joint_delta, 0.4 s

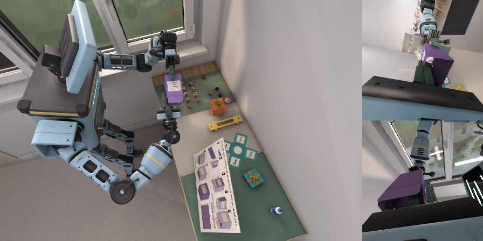R joints 86 44 -75 99 16 43 74, 489 -46 417, -2 93 37, -99 -7 11, 16. L joints 82 11 -21 89 -89 87 -112, 527 9 469, 1 -93 -36, -12 36 -93, 0. Torso joints 471. Base. Camera 559 -600 1142, -1 49 -87, 99 -8 -6

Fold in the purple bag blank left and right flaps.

R475557501482492579506500 L500501500500500501500499 B500500500
